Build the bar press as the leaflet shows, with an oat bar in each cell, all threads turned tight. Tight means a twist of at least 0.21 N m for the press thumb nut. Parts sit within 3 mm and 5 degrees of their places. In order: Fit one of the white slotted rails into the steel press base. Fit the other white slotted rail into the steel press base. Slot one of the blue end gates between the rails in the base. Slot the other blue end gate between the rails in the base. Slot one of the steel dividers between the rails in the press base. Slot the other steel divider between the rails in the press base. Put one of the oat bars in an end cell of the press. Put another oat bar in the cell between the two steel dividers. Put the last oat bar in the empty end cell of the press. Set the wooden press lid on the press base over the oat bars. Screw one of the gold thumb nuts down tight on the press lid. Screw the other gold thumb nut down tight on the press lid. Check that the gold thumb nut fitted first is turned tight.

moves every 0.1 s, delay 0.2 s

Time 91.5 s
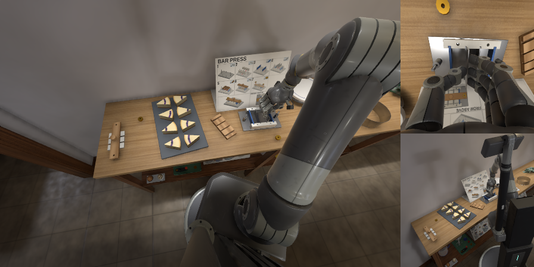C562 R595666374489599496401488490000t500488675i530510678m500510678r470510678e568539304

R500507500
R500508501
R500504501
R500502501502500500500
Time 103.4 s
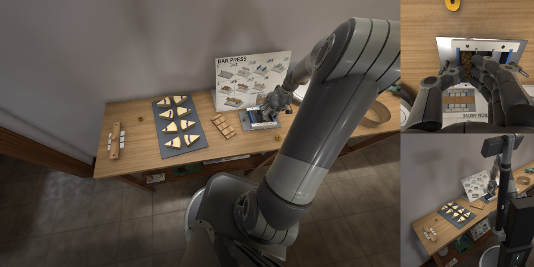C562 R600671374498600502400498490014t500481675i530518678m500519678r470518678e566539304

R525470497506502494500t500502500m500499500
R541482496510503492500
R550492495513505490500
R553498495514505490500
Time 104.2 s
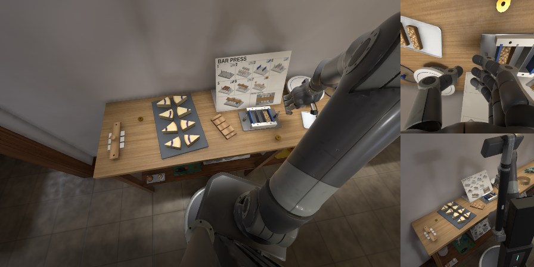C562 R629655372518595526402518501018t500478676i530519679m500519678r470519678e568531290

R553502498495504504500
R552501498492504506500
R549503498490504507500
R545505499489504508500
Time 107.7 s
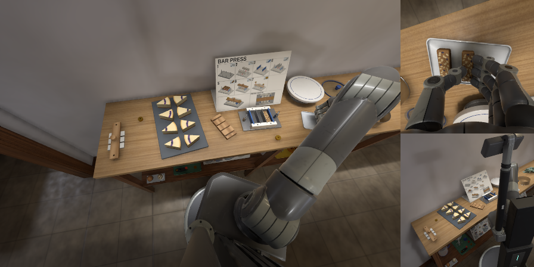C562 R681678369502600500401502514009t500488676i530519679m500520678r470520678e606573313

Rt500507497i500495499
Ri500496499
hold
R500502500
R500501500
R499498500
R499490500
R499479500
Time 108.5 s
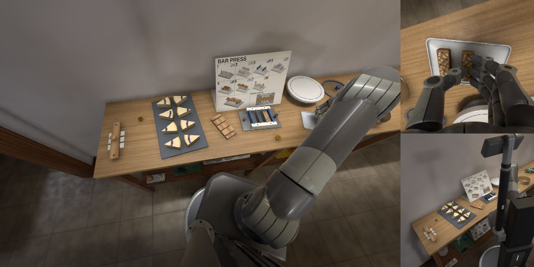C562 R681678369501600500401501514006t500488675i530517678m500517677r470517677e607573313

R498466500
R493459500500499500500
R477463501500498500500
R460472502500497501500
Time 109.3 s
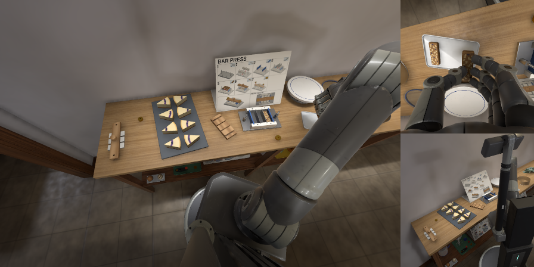C562 R662656370501600501400501508006t500488675i530517678m500517677r470517677e594555308

R441495502499495501500
R440496502499495501500
R441497503500496501500
R442497503500496502500
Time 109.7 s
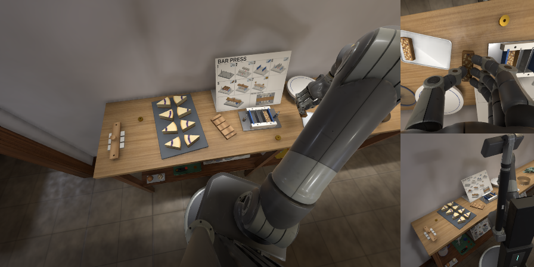C562 R636654371501600500400501501006t500488675i530517678m500517677r470517677e579543304

R444497502499495502500e475488492
R446499502499495501500
R449502503500496501500
R455506502500497501500
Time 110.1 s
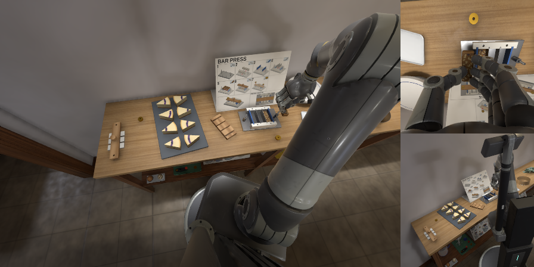C562 R611653372499600500400499494006t500488675i530517678m500517677r470517677e568536299

R464513502500497501500
R473520501
R485524500499499501500
R495524500
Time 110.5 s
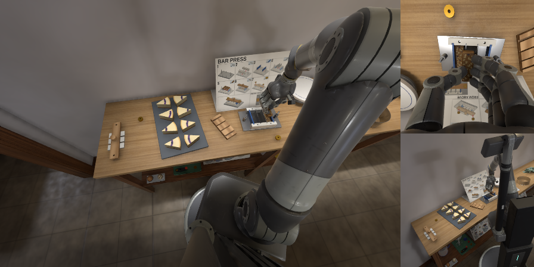C562 R592657373499600500401499490006t500488675i530517678m500517677r470517677e561533297

R501515500
R501505500
hold
hold
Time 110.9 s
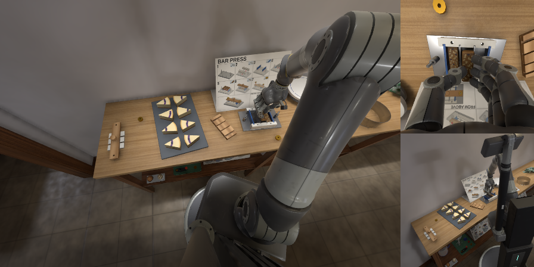C562 R590665373498600499401498489006t500488675i530517678m500517677r470517677e561536301

R502502500502501500500
R503504499
R502504499
R501505500501500500500
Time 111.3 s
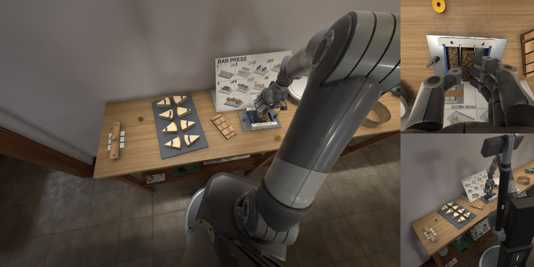C562 R590666373498600501401498490006t500488675i530517678m500517677r470517677e561536301

R500506500
R500505499
hold
R500501500
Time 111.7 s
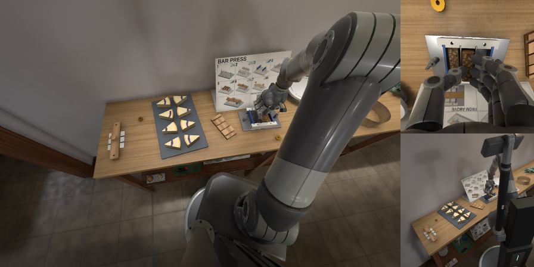C562 R591668373498600502401498490006t500488675i530517678m500517677r470517677e562536301

hold
hold
R500506500
R500512500
R500512500
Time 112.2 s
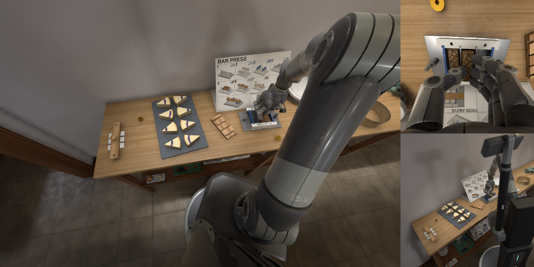C562 R591669373498600502401498490006t500488675i530517678m500517677r470517677e562536302

R500507500
hold
hold
Rt500505497
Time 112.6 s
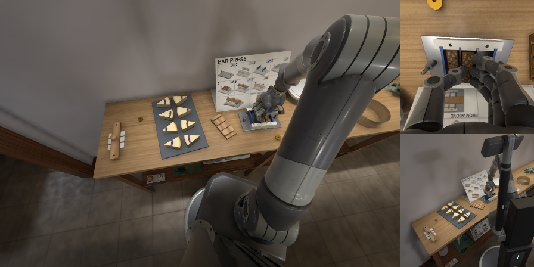C562 R591672373498600502401498490006t500488675i530517678m500517677r470517677e563538304

R499503500500501500500t500500499i500499500m500499500r500499500
Rt500493500i500501500m500501500r500501500
Rt500491501i500503501m500502501r500502501
Rt500491501
R501500500t500490502i500505502m500503502
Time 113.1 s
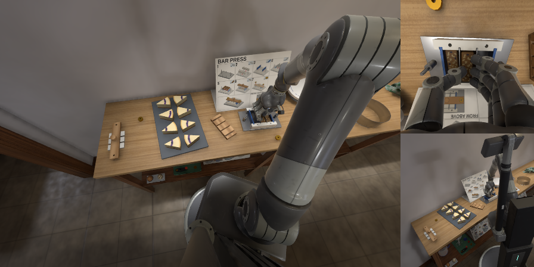C562 R591672373498600501400498491007t500487675i530516677m500517677r470517678e563538304

R501490500t500489502m500504501r500503501
R502478499501499499500t500489503i500505502
R507466499502500498500t500495501i500501500m500501500r500501500e492487482
R514462498503501497500t500501500
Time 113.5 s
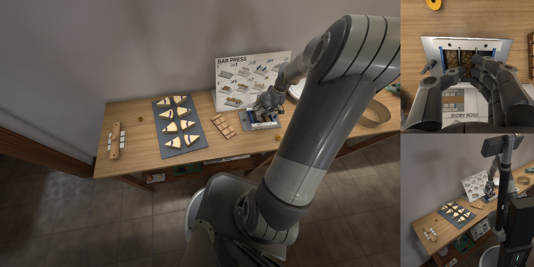C562 R591671373498600501400498491015t500480675i530519678m500519678r470519678e563537303

R531471498506502495500t500503500i500499499m500499500r500499500
R547484496509503493500t500503500
R555493495511504491500t500502500
R556497495512504491500
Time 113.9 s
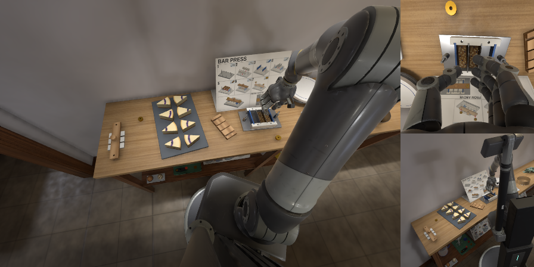C562 R598657373503600507400504492020t500477676i530520678m500520678r470520678e561532294

R557500495511504492500
R560502495510504493500
R560502495507504495500
R560502496504504497500e524510508
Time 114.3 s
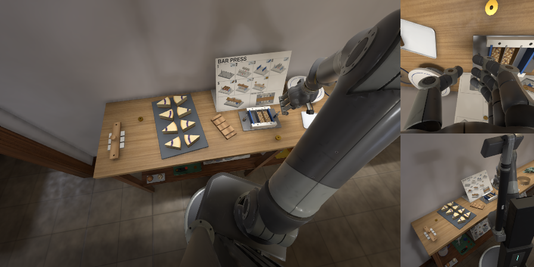C562 R623655371516596523401516499018t500478676i530519678m500519678r470519678e566530290

R560501497500504500500
R560502497497504503500
R559501497495504505500
R556501497492504506500
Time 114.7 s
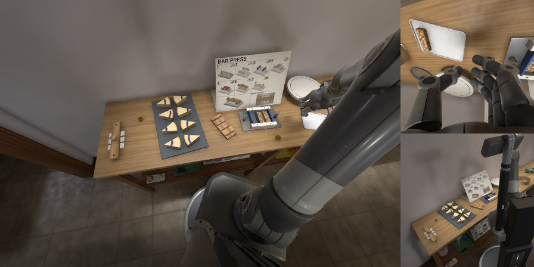C562 R649655369521594527402520506018t500478676i530519678m500519678r470519678e578535293

R550503498491503507500
R545505500492503507500
R540506499492503506500
R535509499493502505500
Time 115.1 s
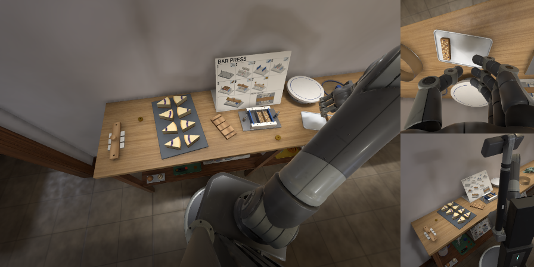C562 R673656368512598515401511510018t500478676i530519678m500519678r470519678e594549301

R531513499494502504500
R526516499495502503500
R518520500497502502500
R510519500498501501500
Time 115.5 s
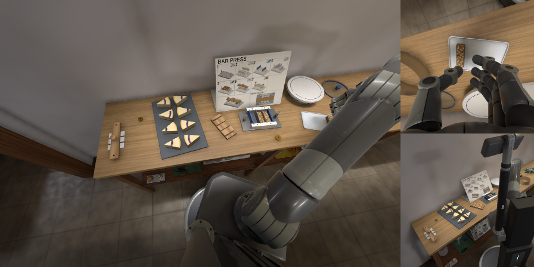C562 R689660367504600504401503513018t500478676i530519678m500519678r470519678e609569308

R504510500
hold
hold
hold
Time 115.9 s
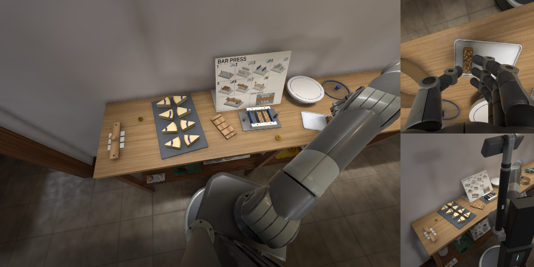C562 R694667366501600500401501514018t500478676i530519678m500519678r470519678e615581309

hold
R500508501
R499517501
R500521500
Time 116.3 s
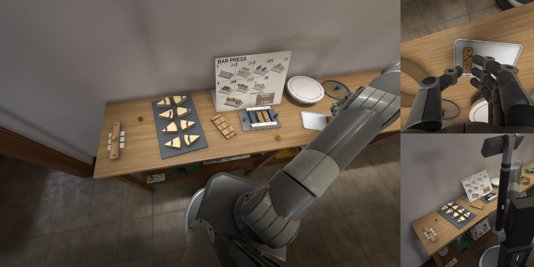C562 R695667367502600500401502515018t500478676i530519678m500519678r470519678e615581310

R500519500
R500515500
R500512500
R500507500
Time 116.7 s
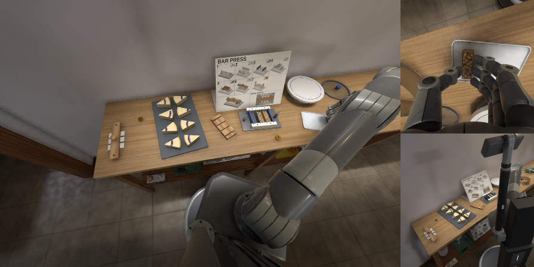C562 R694676367501600500401501514018t500478676i530519678m500519678r470519678e616584310

hold
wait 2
R500501499t500506500
hold
hold
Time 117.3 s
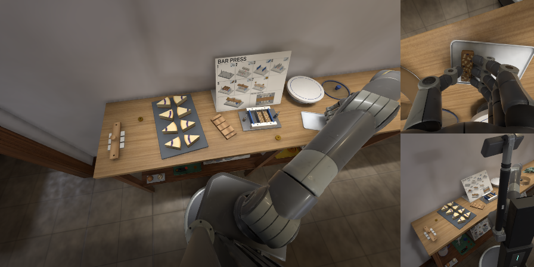C562 R694678367502600500401502515018t500478676i530519678m500519678r470519678e616585311

Rt500506499
Rt500507499
hold
Rt500506500
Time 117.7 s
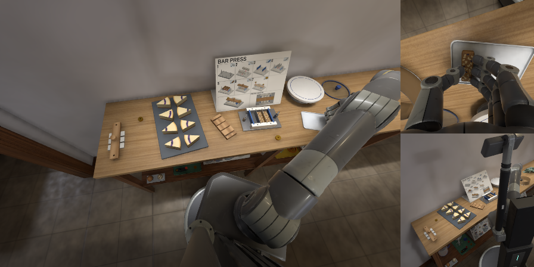C562 R695678367502600500401502515013t500483676i530519678m500519678r470519678e616584311

Rt500505500
Rt500501499i500499500m500498499r500498499
Rt500504498i500497500m500496499r500496499
Rt500506497i500496499m500495499r500495499
Rm500496499r500496499
hold
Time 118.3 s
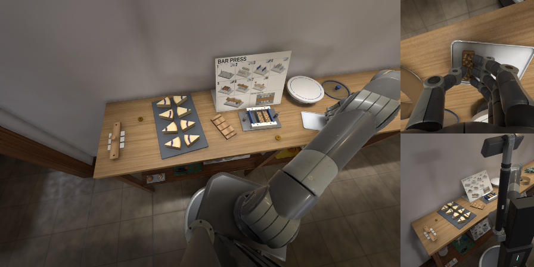C562 R695678367502600500401502515006t500488676i530518678m500517678r470517678e616584311

hold
R500501500
R500500500
R500495500
R499486500
R499473500e494490501
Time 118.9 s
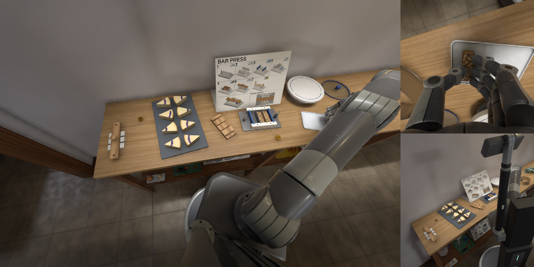C562 R694678367502600500401502514006t500488676i530517678m500517678r470517678e616585310

R497461500
R486460501500499500500
R470467501500498500500
R455477502499497501500
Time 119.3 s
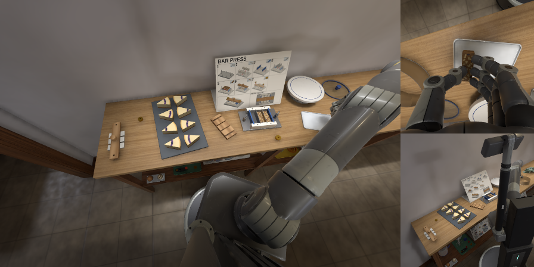C562 R693665367502600500401502514006t500488676i530517678m500517678r470517678e613580310

R447485504499497501500
R445491503499496501500
R443494502500496501500
R442495503500497501500
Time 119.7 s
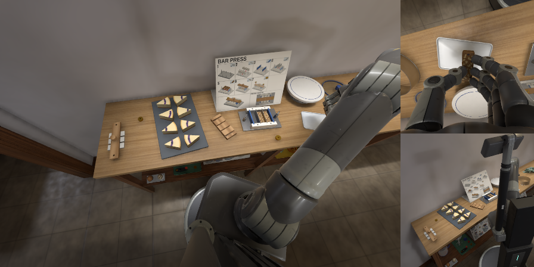C562 R673656368502600500401502510006t500488676i530517678m500517678r470517678e601561308

R441496504499497501500e466475495
R441497503499496501500e467478494
R441497503499496501500e470480491
R442497502499496502500e473482490
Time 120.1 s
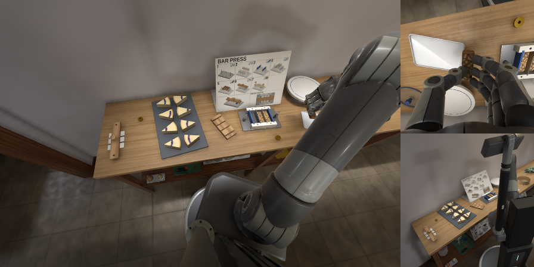C562 R648654369501600501400501504006t500488676i530517678m500517678r470517678e585547305

R442497503500496502500e474483490
R443497503500496501500
R442497503499496501500
R444498503499497501500
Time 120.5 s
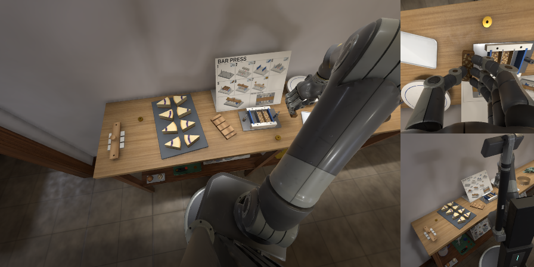C562 R622653370500600501400500498006t500488676i530517678m500517678r470517678e572538300

R447499503500497501500
R450501502500497501500
R453504502499497501500
R460510502499497501500
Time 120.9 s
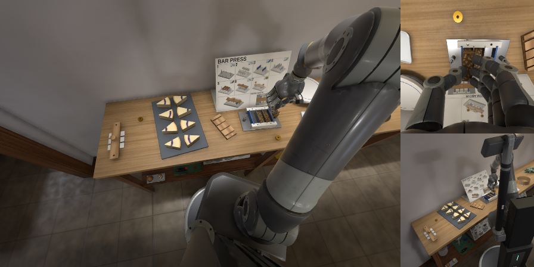C562 R598652372499600501400499493006t500488676i530517678m500517678r470517678e563533295

R469518502500498501500
R481523501
R492525500500499501500
R499520499
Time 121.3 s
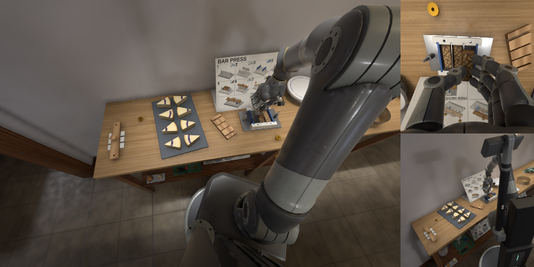C562 R582658372499600500401499490006t500488676i530517678m500517678r470517678e558532295

hold
R500501500
hold
R500500500
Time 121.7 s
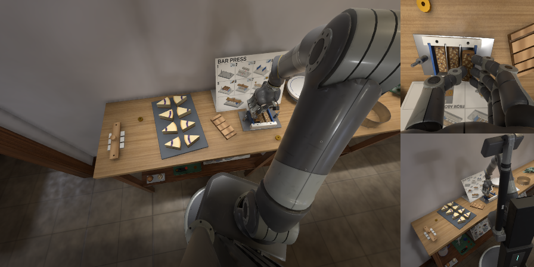C562 R581665372498600500401498489006t500488676i530517678m500517678r470517678e558534299

R501501499501500500500
R502503499502501500500
R501505499
R500505500
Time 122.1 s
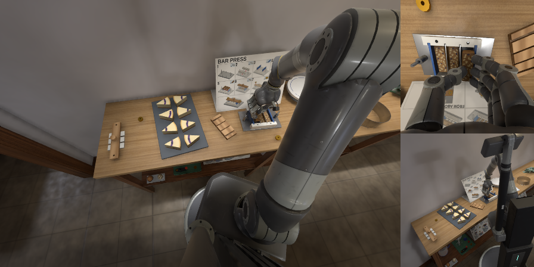C562 R581665372498600501401498489006t500488676i530517678m500517678r470517678e558534299

R500505500e497502503
R500505500
R500504500
hold
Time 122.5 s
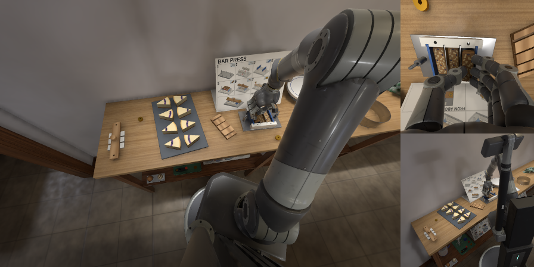C562 R581668372498600502401498490006t500488676i530517678m500517678r470517678e558535300

hold
hold
R500506500
R500513500
R500512500
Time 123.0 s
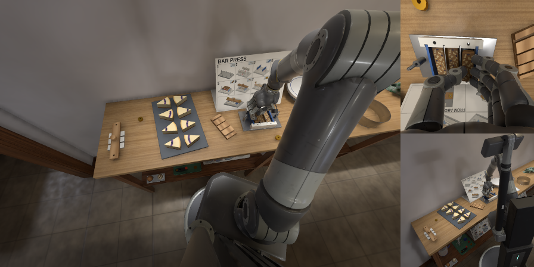C562 R581668372498600502401498490006t500488676i530517678m500517678r470517678e558535300

R500506500
hold
hold
Rt500505497m500498499
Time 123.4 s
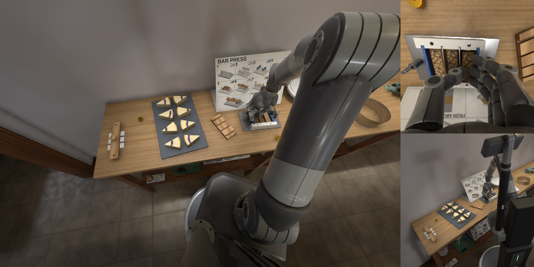C562 R581672372498600502401498490006t500488676i530517677m500517678r470517678e558537303

Rt500499499i500500501m500499500r500499500
Rt500493500i500501501m500501500r500501500
Rt500491500i500502501m500502500r500502500
Rt500491501i500503501m500503501
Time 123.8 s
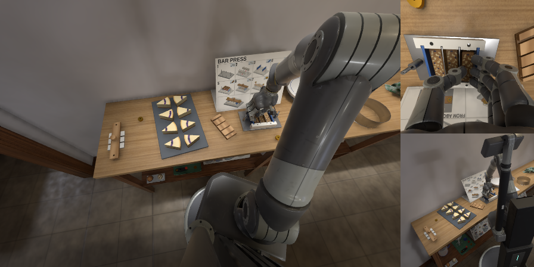C562 R581672372498600501401498490006t500487675i530517677m500517678r470517678e559537303

R501500500t500491501i500504501m500503501r500502500
R501490500t500490502i500505502m500503501r500502501
R500478500t500490502m500504501
R493466501t500495501i500501500m500501500
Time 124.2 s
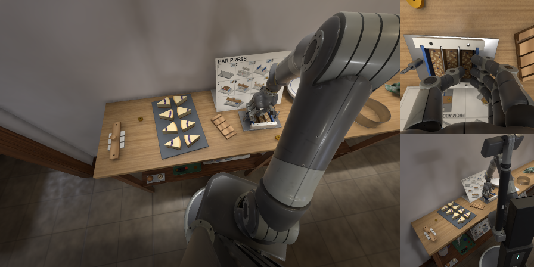C562 R581672372498600501401498490012t500482674i530518678m500518678r470518678e559536302

R483461503t500501500
R466470506500499500500t500503500i500499500m500499500
R451483509i500499500
R443493510t500502500
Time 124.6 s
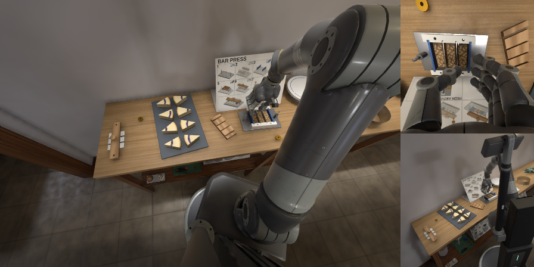C562 R576657374498600502401498490021t500476676i530520678m500520678r470519678e556532295

R441497510499499500500
R440499508e478502504
R440500505
R439500501500499501500
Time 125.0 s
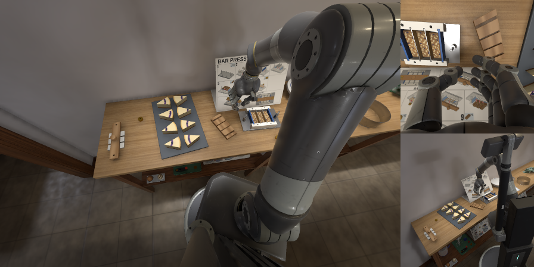C562 R551654378498600502401498488018t500478676i530519678m500519678r470519678e548531294

R439500499
R440500497500499501500
R439500495
R439500493500499500500
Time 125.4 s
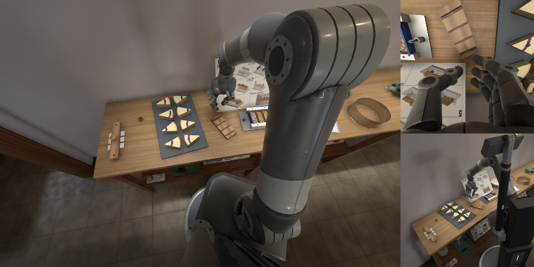C562 R524654378498600501401498487018t500479676i530519678m500519678r470519678e539532295

R440500492
R440500491500499501500e477506500
R440500490e476507501
R440500489500499501500e476507502
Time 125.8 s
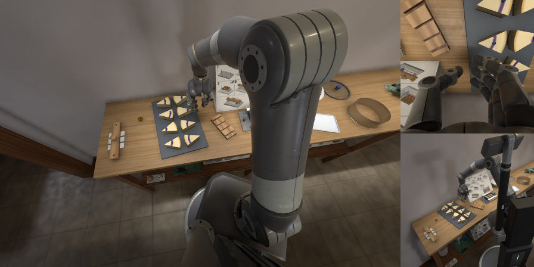C562 R498654375498600501401498486018t500479676i530519678m500519678r470519678e531533295

R441500489e476508502
R441500488500499501500
R441500487
R441500487500499500500
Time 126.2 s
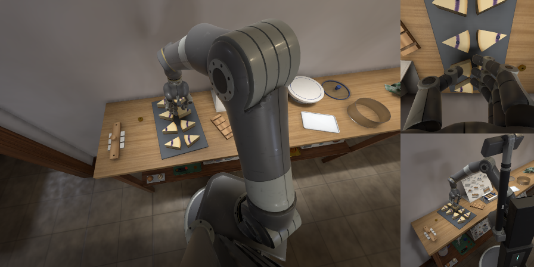C562 R471655370497600501401497485018t500479676i530519678m500519678r470519678e520537296

R441500486
R441500486500499501500
R441500485
R442500484500499501500
